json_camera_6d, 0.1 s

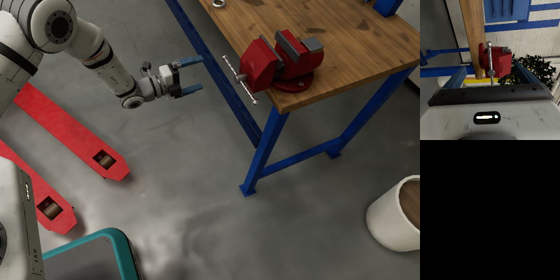R -36 -212 894, 90 -34 26, 4 -53 -84, 110. Camera 1597, 4 -52 -85
{"arm": {"position": [-0.036, -0.212, 0.894], "rotation": [-0.424, -0.775, 0.469, 0.040, -0.534, -0.845], "gripper": 0.110}}

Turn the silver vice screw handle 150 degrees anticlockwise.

{"arm": {"position": [-0.039, -0.210, 0.892], "rotation": [-0.422, -0.776, 0.469, 0.040, -0.533, -0.845], "gripper": 0.110}}
